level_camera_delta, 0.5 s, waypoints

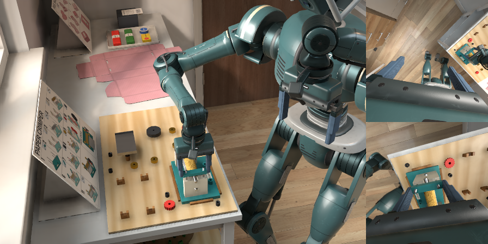R -2 943 1056, 0 100 1, -98 0 -19, 74. L 239 587 789, 0 100 0, -66 0 75, 110. Base. Camera 1065, -2 58 81, 100 4 0

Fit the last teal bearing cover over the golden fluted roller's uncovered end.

R501510500500500500489 L500500500 B500500500
